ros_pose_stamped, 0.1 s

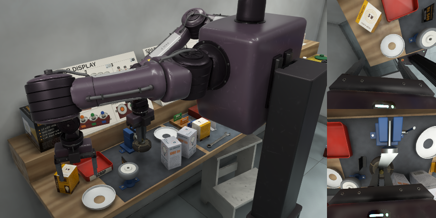R 458 53 116, 0 0 -100, -3 -100 0, 12. L 405 380 154, -1 0 -100, -50 -86 1, 97. Base. Camera -343 743 810, 62 -63 -47, -72 -69 -1
right_pose: {position: {x: 0.4575, y: 0.0534, z: 0.1156}, orientation: {x: -1.000, y: 0.016, z: -0.002, w: 0.001}}
right_gripper: {position: 0.0117}
left_pose: {position: {x: 0.4051, y: 0.3795, z: 0.1536}, orientation: {x: 0.966, y: -0.260, z: -0.003, w: 0.002}}
left_gripper: {position: 0.0970}
base: {forward: 0.0000, left: 0.0000, turn_left: 0.000}

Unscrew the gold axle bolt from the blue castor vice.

right_pose: {position: {x: 0.4556, y: 0.0521, z: 0.1155}, orientation: {x: -0.973, y: -0.233, z: 0.002, w: -0.002}}
right_gripper: {position: 0.0000}
left_pose: {position: {x: 0.4050, y: 0.3793, z: 0.1537}, orientation: {x: 0.966, y: -0.260, z: -0.003, w: 0.002}}
base: {forward: -0.0003, left: 0.0000, turn_left: 0.000}
